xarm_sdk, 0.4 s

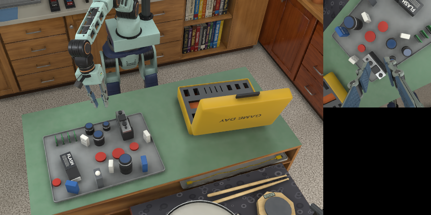R 610 -279 1147, 15 15 -98, -40 -89 -20, 35. Base. Camera 1698 -393 2294, -63 23 -74, 32 95 2
arm.set_servo_cartesian([610.5, -279.0, 1147.5, -168.5, -4.1, -25.1])
arm.set_gripper_position(218)
base.move(0.0, 0.0, 0.0)

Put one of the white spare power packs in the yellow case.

arm.set_servo_cartesian([608.5, -305.5, 1108.8, -170.6, -7.2, -8.3])
